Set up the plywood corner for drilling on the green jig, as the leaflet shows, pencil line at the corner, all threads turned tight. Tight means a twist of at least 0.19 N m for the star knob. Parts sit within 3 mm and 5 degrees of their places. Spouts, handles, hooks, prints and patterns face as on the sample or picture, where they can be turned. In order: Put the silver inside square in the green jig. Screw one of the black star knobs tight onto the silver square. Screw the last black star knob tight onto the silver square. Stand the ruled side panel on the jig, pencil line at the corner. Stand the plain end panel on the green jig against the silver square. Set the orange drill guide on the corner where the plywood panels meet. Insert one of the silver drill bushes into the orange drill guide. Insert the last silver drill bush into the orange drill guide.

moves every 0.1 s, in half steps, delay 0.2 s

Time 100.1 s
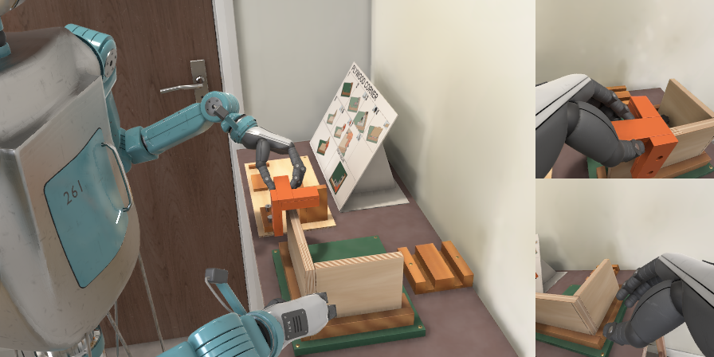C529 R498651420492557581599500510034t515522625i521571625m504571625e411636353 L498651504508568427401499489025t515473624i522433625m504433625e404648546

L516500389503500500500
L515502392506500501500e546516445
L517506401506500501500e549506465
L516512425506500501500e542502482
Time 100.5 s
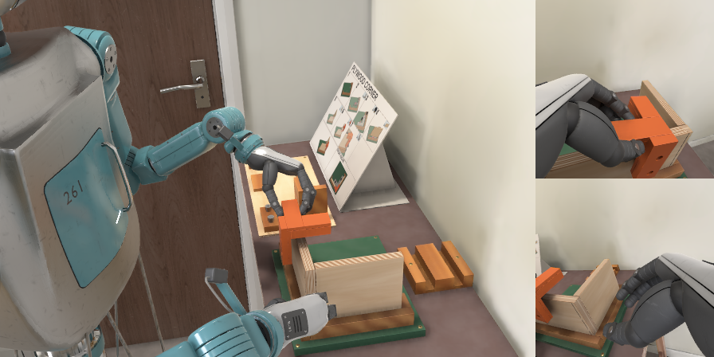C529 R498651420492557581599500510034t515522625i521571625m504571625e411636353 L501652480508570429401500489025t515473624i522433625m504433625e413652533

L512514449506500501500e529500484
L505510475e514500489
hold
hold
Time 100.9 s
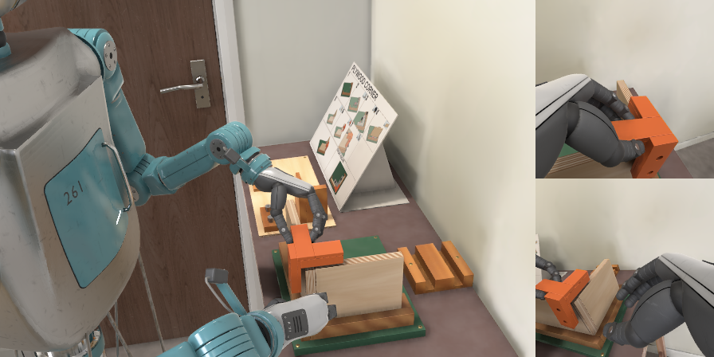C529 R498651420492557581599500510034t515522625i521571625m504571625e411636353 L504654465507573432401500489025t515473624i522433625m504433625e420653529

hold
hold
hold
L504502502496500498500t505469488i499522492
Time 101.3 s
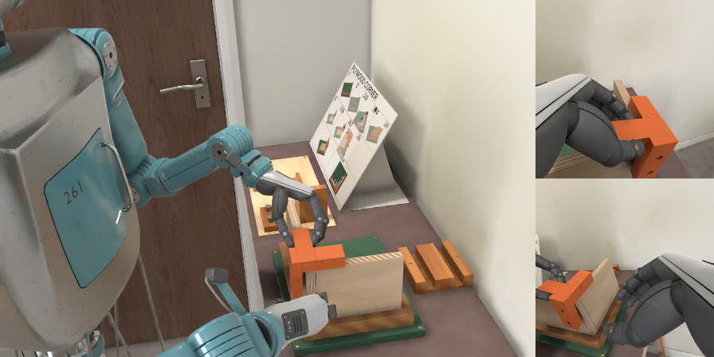C529 R498651420492557581599500510034t515522625i521571625m504571625e411636353 L504654465507573432401500489025t515473624i522433625m504433625e420653529

L507504502493498498500
L505506503492498499500
L504506502
L503506503497500500500
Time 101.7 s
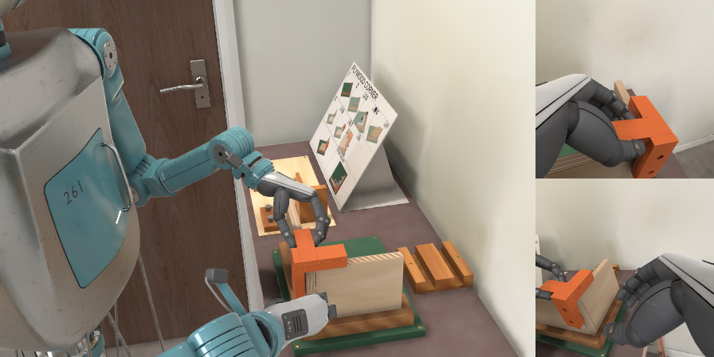C529 R498651420492557581599500510034t515522625i521571625m504571625e411636353 L505655465509570430401500488025t516473624i522434625m504433625e418653529

L501506504497500500500
L501506507496500498500
L499506506493500498500
L498508504492500499500
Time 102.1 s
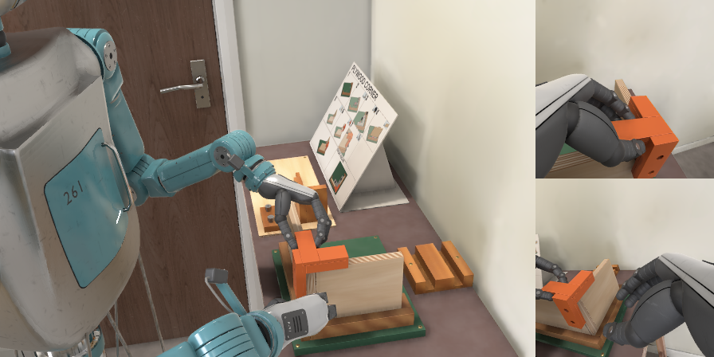C529 R498651420492557581599500510034t515522625i521571625m504571625e411636353 L505656466509569428401500488025t516473624i522434625m504433625e417653530

L498510504490498500500
L500510503490498500500
L500510503492500499500
L498512501493500498500
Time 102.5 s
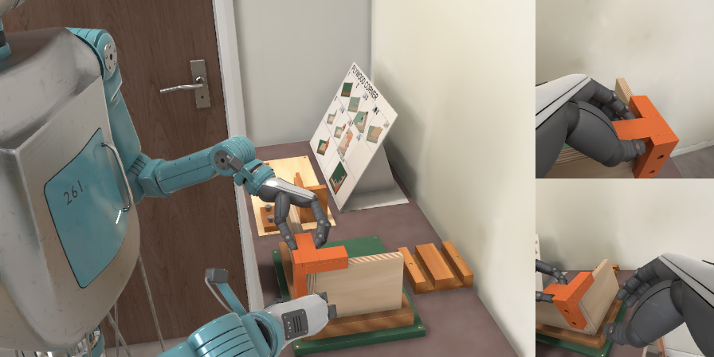C529 R498651420492557581599500510034t515522625i521571625m504571625e411636353 L505658467510564424401500487025t516473624i522434625m504433625e414653531

L500512500493500498500
L500510500
L500510500
L500510500
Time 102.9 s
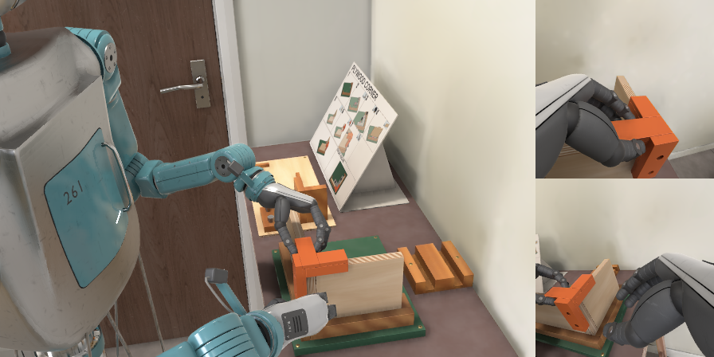C529 R498651420492557581599500510034t515522625i521571625m504571625e411636353 L505660467510560421401500488025t516473624i522434625m504433625e413652532

L500510500
hold
hold
hold
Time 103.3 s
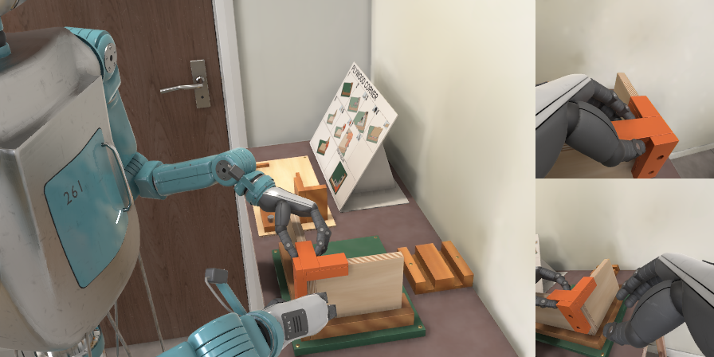C529 R498651420492557581599500510034t515522625i521571625m504571625e411636353 L505662467510560421401500488025t516473624i522434625m504433625e412652533

Lt502484496i499511497m500506498
L499498498t501500500i500501500m500501500
Lt500501500i500499500m500499500
L500496500t500501500i500498500m500498500
Lt500501500i500498500m500497500
L500492500t500502500i500498500m500497500
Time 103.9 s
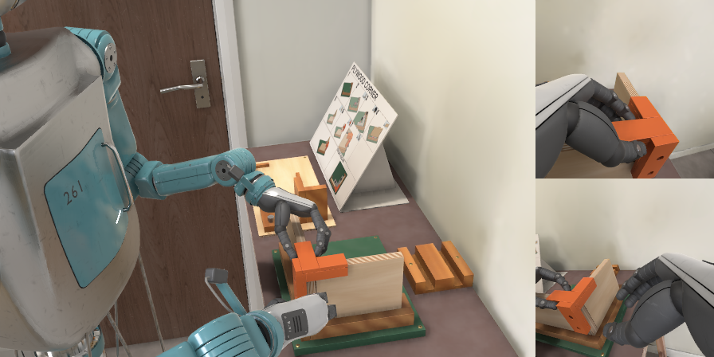C529 R498651420492557581599500510034t515522625i521571625m504571625e411636353 L505662467510560421401500488029t516476625i522432626m504432625e412652532

L500478500t500506500i500495500m500495500
L499460506502500499500t499504500i499496500m500497500
L492454532510500497500
L485458561519498492500
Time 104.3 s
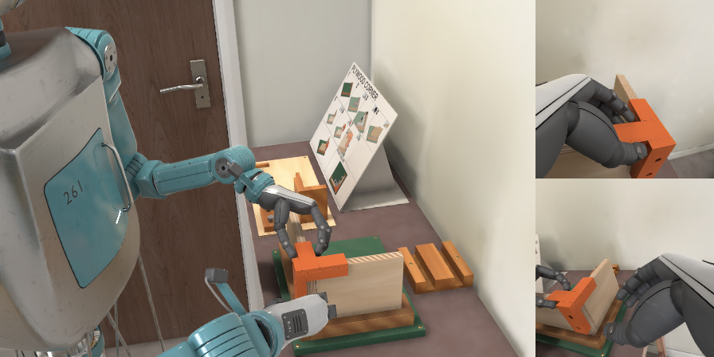C529 R498651420492557581599500510034t515522625i521571625m504571625e411636353 L505659467510560421401500488037t516479625i522428626m504427625e413652532

L480478583527498486500
L477498596530498483500
L478506600533498484500
L478508600533498484500
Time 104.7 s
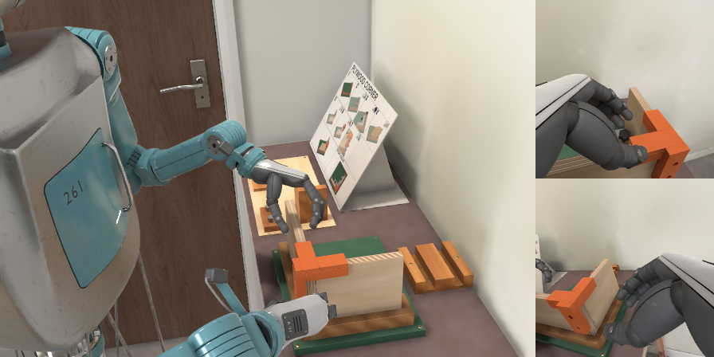C529 R498651420492557582599500510034t515522625i521571625m504571625e411636353 L502652481516571431401510487039t515480625i521427626m504427625e409649544

L475508600533496484500
L475510600533496484500
L477514601533498486500
L478520600534498491500
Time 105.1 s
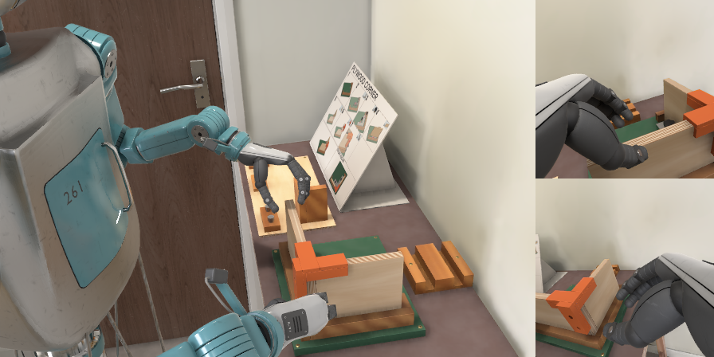C529 R498651420492557582599500510034t515522625i521571625m504571625e411636353 L498654503527582450404525489039t515480625i521427626m504427625e397640558

L480530596533498499500
L482540592533498506500
L484550582531498516500
L488556571527498524500
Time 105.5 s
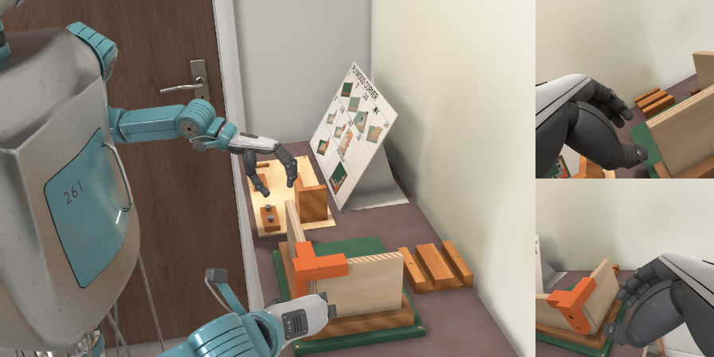C529 R498651420492557582599500510034t515522625i521571625m504571625e411636353 L493660525531591471405531495039t515480625i521427626m504427625e388630567

L492560560524498530500
L493562552521498529500
L495568545520498528500
L496570537517498525500
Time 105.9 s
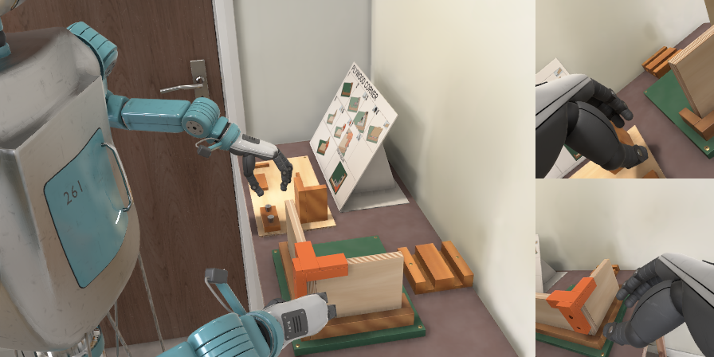C529 R498651420492557581599500510034t515522625i521571625m504571625e411636353 L491672540515598490401515499039t515480625i521427626m504427625e393625573

L498562523510498515500
L498548510
L500526503501500502500
L500508500
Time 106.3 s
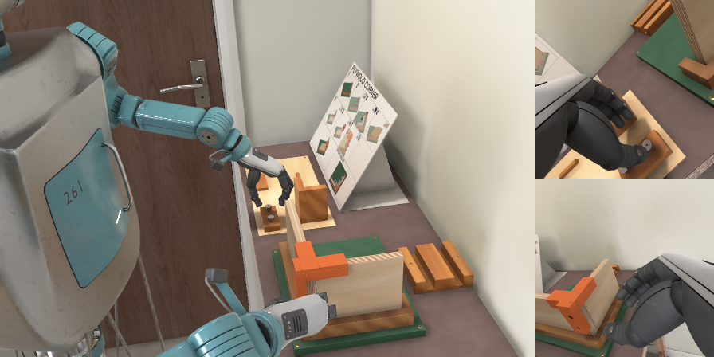C529 R498651420492557581599500510034t515522625i521571625m504571625e411636353 L489686547501600500400501498039t515480625i521427626m504427625e397627573

hold
hold
hold
Rt500505500i500496500m500495500 L499512498t500493500i500506500m500505500
L499522498
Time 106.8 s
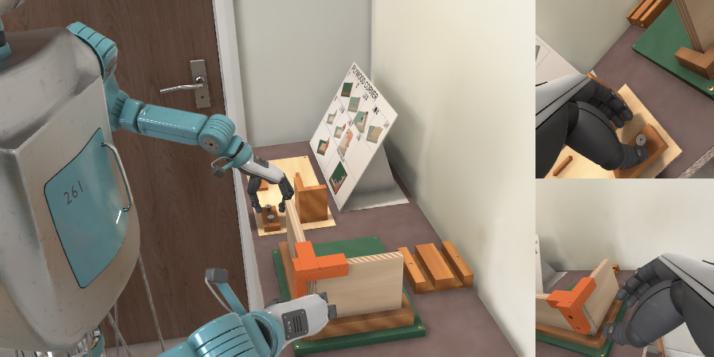C529 R498651420492557581599500510034t515522625i521571625m504571625e411636353 L489688547500600500400500498039t515480625i521427626m504427625e397627572

Ri500496500 L499526498t500493500i500506500m500505500
Rt500506499 L500526500500498500500t500494500i500506500m500505500
Rt500501500 L500520500t500495500i500506500m500505500
L500512500t500495500i500506500m500505500
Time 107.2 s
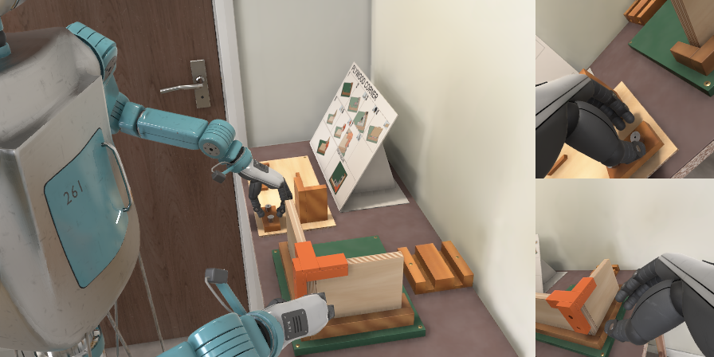C529 R498651420492557581599500510025t515527625i521567625m504567625e411636353 L489693547500600500400500498026t515473625i521433626m504432625e397629570

L500506500t500495500i500507500m500505500
Lt499495500i500507500m500505500
Rt500499500 Lt499495500i500507500m500505500
Lt500499500i500507500m500505500
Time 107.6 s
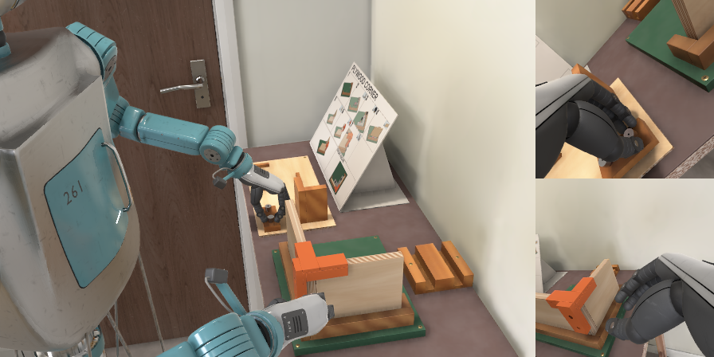C529 R498651420492557581599500510023t515528624i521566625m504566625e411636353 L489695547500600500400500497012t516467625i521441626m504438626e397630570

Lt501494498i499505498m500502499
L498496501t501485495i499509496m500503498
L498480501t502476491i499512494m500505497
L500460497t503476490i499514493m500507496
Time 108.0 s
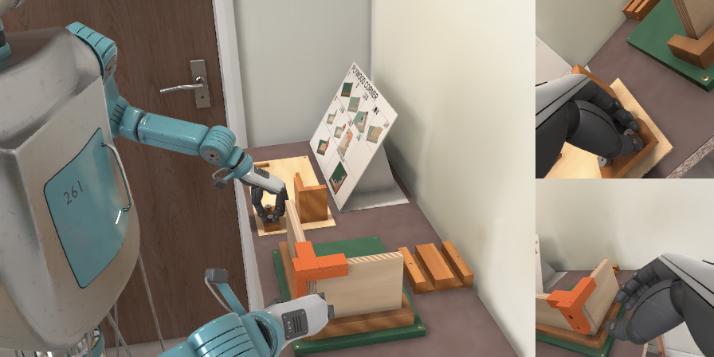C529 R498651420492557581599500510024t515527624i521566625m504566625e411636353 L489695547500600500400500497008t515466625i521445626m504441626e397630570

L498448488506504498500t503478491i498514494m501509496
L498448478513510494500t502480492i498512495m501511495
L497466464522514492500t502482493i498509496m501513494
L495488453526518491500
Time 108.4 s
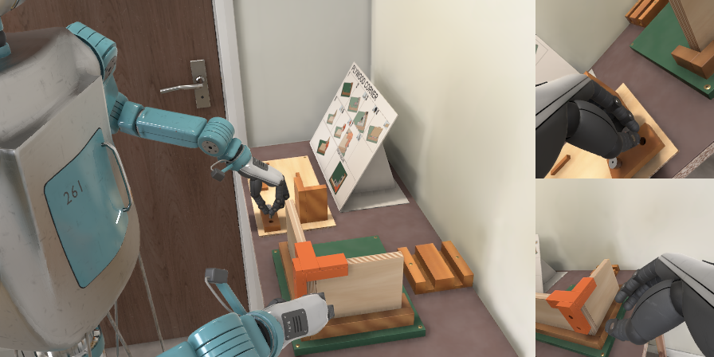C529 R498651420492557581599500510024t515527624i521566625m504566625e411636353 L489686546502600503400502500001t515461623i522450624m504439626e397628572

L495498450530520489500
L495500450530522489500
L495498450531520490500e505522478
L495498450528520490500e507522477
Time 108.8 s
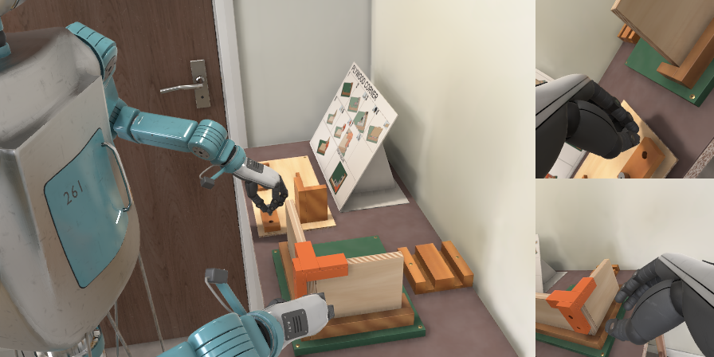C529 R498651420492557581599500510024t515527624i521566625m504566625e411636353 L488683537510597522401508514001t515461623i521450624m503439626e396633567

L495500450528520490500e503524472
L494502451528520490500i499508497m502513494
L494500451530520489500
L494500451530522489500
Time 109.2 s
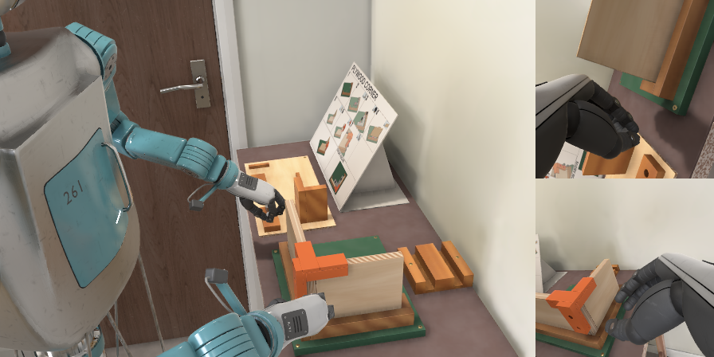C529 R498651420492557581599500510024t515527624i521566625m504566625e411635353 L487683527522589540405510530001t515461623i521450624m503439626e397638561

L494500451530522489500
L494502451528520490500
L494502451528520490500
R501500502 L492502449530522489500i500506497m500514493
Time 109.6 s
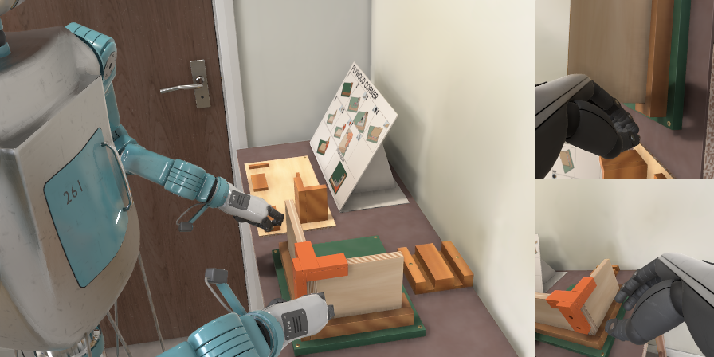C529 R498651420492557581599500510024t515527624i521566625m504566625e411636353 L486682517536576553412509546001t514461623i521451624m504439626e397642554

R503498513497494500500 L491502448528522487500
R507496528492488499500 L493500447524522485500e506512479
R511492545485482497500 L495500443523524484500
R515490560480478498500 L493502441523526484500
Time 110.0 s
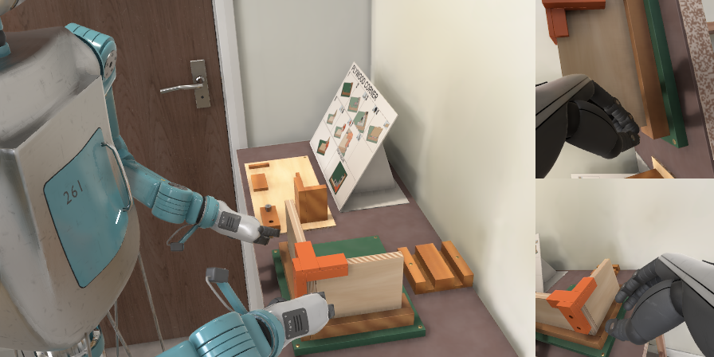C529 R498651421489559580599500513024t515527624i521566625m504566625e414635354 L485682507551560561421505561000t515460623i522452624m502439626e397645548

R517488569477474498500 L492502439520526484500
R517490571477474498500 L491500438517528483500
R517490571477472498500 L491500438516528482500t501482493m502514493
R517490571477472498500 L491502435515528480500
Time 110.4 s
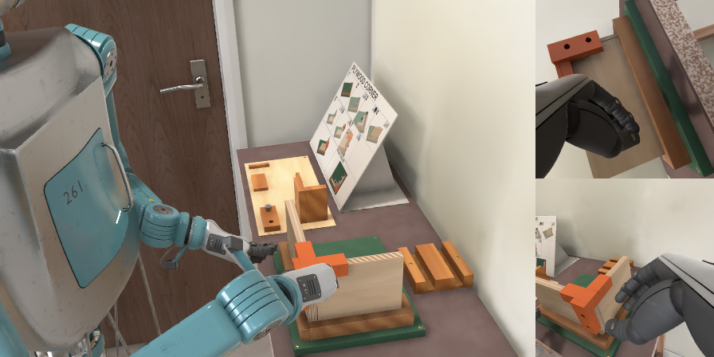C529 R501649434478570568595501530024t515527624i521566625m504566625e428632361 L485681494569543558434504575000t516460623i522451624m502439625e398647544

R517488571476472496500 L493502434512530480500
R514492571477474498500 L493500434510530481500
R511506561480478498500 L493500434510530481500
R509524546485484497500 L491500432509530480500
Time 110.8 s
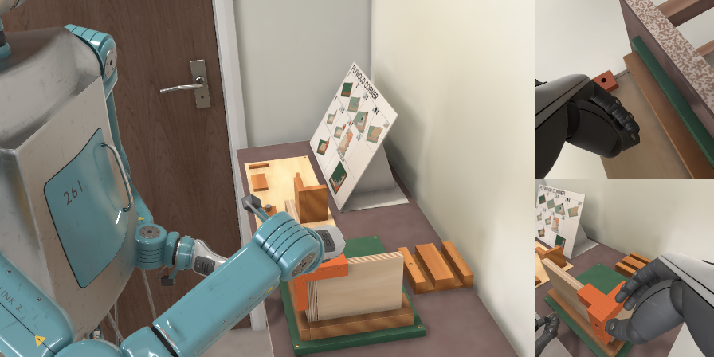C529 R504648448467580550587506548024t515527624i521566625m504566625e443625374 L483681479585526545452503588000t515460624i522451624m502439625e401649541

R506536523492490499500 L493500431508532481500
R503538507 L497500433508532481500i498506498m503515493
R500532500 L510500440508530481500
R500522500 L525500449507526484500
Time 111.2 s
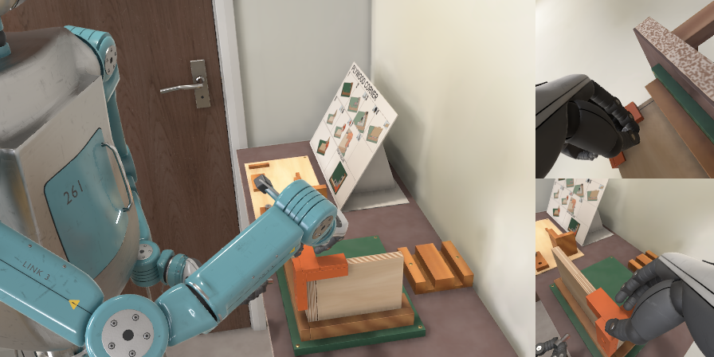C529 R506653456463585538582511556024t515527624i521566625m504566625e447623381 L482680464596511526473503596000t515460624i522451624m502439625e407651539

R500518500 L537500470505516491500t501482493i499504498m500513494
R499520498 L541500490502508496500
R497520497m499504502 L528500500i500504498m500516492
Rm499505503
